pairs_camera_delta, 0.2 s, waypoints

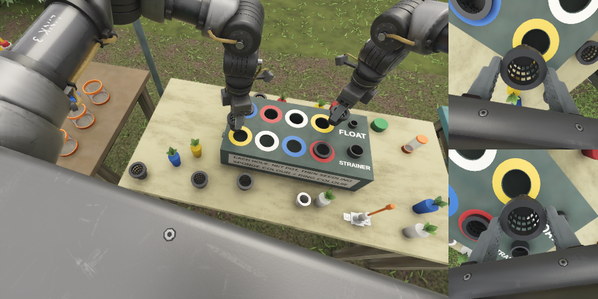R 366 -120 675, 0 49 87, 72 -60 34, 57. L 37 -100 664, 0 48 88, 18 86 -47, 56. Base. Camera 718, 0 -49 -87

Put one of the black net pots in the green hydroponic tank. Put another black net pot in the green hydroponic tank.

R: position x=-20 y=-5 z=+14 rotation rx=+0.2 ry=+0.0 rz=+0.1 grip=-2 | L: position x=+15 y=+16 z=+1 rotation rx=-0.1 ry=+0.1 rz=+0.0 grip=-2 | base forward=+0 left=+0 turn_left=+0.0
